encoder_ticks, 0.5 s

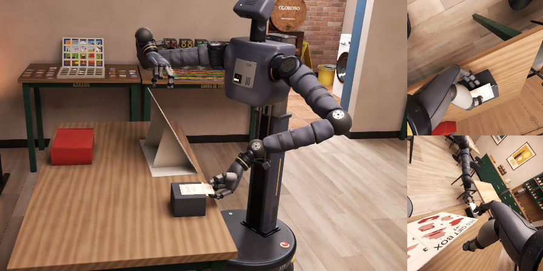R joints 76 43 -52 101 107 -80 -39, 497 -102 349, 13 15 -98, -8 99 14, 83, tips 15 -3 125, 24 96 126, 6 96 125, -10 41 66, -22 39 60. L joints 35 66 -66 107 19 -31 -123, 580 306 77, 97 -25 -5, 5 -1 100, 28, tips 15 -25 124, 24 -68 126, 6 -69 125, -10 -40 66, -21 -39 60. Torso joints 683. Base. Camera 1564 1301 790, -64 -68 -35, -74 67 5
2914,2535,1460,3200,3267,1139,1603,83,15,-3,125,24,96,126,6,96,125,-10,41,66,-22,39,60,2447,2794,1297,3266,2259,1691,643,28,15,-25,124,24,-68,126,6,-69,125,-10,-40,66,-21,-39,60,683,0,0,2048

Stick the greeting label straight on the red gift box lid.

2914,2535,1460,3201,3267,1139,1603,83,14,-3,124,24,96,126,6,96,125,-10,41,66,-21,39,60,2447,2794,1297,3266,2259,1691,643,10,15,-33,124,24,-55,125,6,-59,125,-10,-40,66,-21,-39,59,683,0,0,2048
